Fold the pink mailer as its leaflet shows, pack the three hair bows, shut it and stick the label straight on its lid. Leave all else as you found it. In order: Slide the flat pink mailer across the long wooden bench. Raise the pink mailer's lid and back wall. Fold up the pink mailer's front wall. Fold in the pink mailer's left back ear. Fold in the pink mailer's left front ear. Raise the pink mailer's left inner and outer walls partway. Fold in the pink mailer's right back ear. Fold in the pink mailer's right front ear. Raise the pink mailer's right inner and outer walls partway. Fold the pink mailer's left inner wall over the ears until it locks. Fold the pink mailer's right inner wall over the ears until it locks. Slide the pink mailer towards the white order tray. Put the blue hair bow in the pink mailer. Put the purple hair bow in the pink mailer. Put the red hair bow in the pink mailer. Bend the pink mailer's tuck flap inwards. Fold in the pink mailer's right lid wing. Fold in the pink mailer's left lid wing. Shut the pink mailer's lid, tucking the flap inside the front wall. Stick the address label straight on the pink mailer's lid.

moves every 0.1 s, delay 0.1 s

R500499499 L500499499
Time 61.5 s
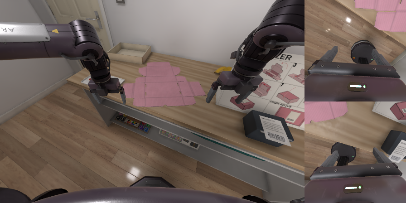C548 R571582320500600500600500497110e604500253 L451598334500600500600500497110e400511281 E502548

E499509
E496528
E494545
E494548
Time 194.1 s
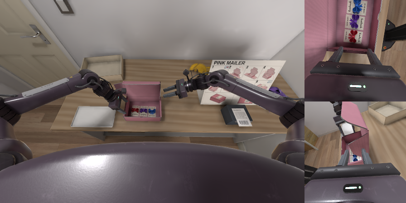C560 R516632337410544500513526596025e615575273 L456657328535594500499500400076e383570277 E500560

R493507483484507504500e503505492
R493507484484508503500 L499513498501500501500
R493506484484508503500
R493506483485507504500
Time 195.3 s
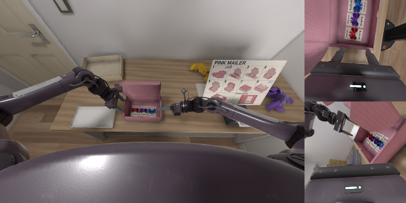C560 R507640315405530505529583547000e618582258 L451652328537593500499500400067e380567273 E500560

R492510488485508503500 L475473530500501483500
R491512491484508504500 L475473531500501482500e502491507
R489516496484508504500 L476473531500500482500e507495514
R488519500485507503500 L477474532500500484500e514497523
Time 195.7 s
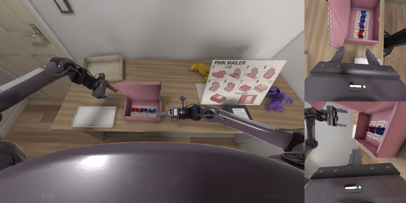C560 R504646310404526511528594519000e616588254 L438639343561579499498500400067e380563274 E500560

R489519501488506503500 L485485536500500487500e525496538
R491518502491505502500 L495494542500500491500e537491550
R496516502495502501500 L507503541e545492549
R501514500 L518508535
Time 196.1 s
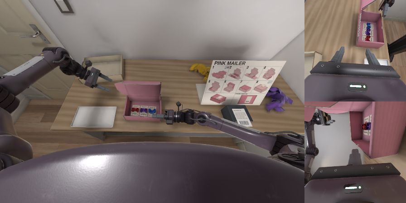C560 R499654311404525514525597500000e612595255 L433634360575567498498500400067e394560292 E500560

R502513498500500500500 L528511516
R502515497 L532510497
R502515497 L521507480500499498500
R501515497 L508503470500499496500
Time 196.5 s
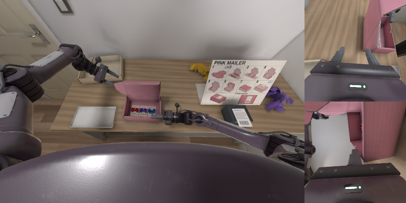C560 R498656312403521514521598501000e609596255 L444638365574567499498500400067e395564293 E500560

L505501467500500495500
L510499468500500495500
L520499476500500494500
L531499485499500492500
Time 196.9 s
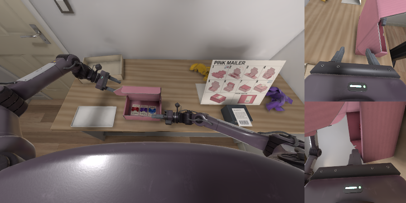C560 R499656312403521514521598501000e610596256 L448638352579561499498501400067e385569281 E500560

L536500496499500493500
L536500503500500494500
L531501504500500495500
L524503502500500495500
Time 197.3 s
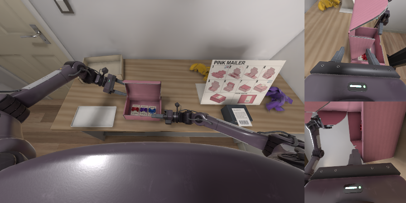C560 R498656313403521514521598501000e609596256 L460638351584554499498501400067e387573281 E500560

L513502501
L504501500
hold
L500500500
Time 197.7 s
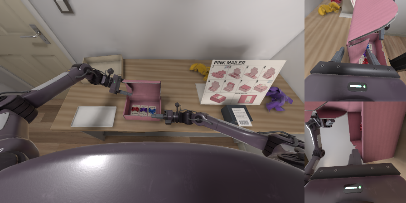C560 R498656313403521514521598501000e609596256 L467639351586550498498501400067e389575282 E500560

hold
hold
L499500500
L499501501
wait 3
L499500500500500500460
L499500500500500500460
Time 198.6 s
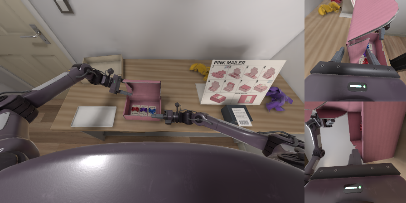C560 R498656313403521514521598501000e609596256 L467639351586550498498501400067e389576283 E500560

L500500500500500500460
hold
L499500500500499500460
L499500500500499500490
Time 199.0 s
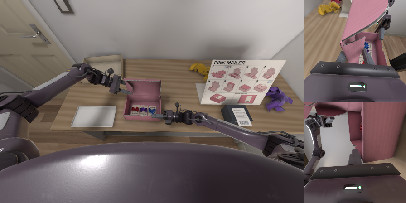C560 R498656313403521514521598501000e609596256 L467639351586550498498500400032e389576282 E500560

L499501500500500500490
L499501500500500500490
L500501500500500500494
L500500500
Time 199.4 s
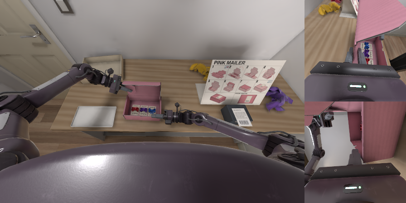C560 R498656313403521514521598501000e609596256 L467639351586550498498500400024e389576283 E500560

hold
hold
hold
hold
